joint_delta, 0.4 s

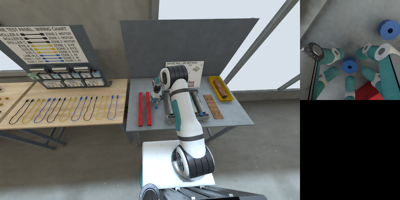R joints -8 56 86 0 37 -70, 648 85 28, 0 0 -100, 21 98 0, 42, tips 0 -29 146, 28 -9 146, 17 24 147, -17 23 147, -28 -9 147. Torso joints 768. Base. Camera 18 183 886, 60 -3 -80, -6 -100 0

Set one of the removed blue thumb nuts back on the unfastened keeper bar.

R500506498500494500497t500501500i499500501m498498500r501498500l502501500 B500500500
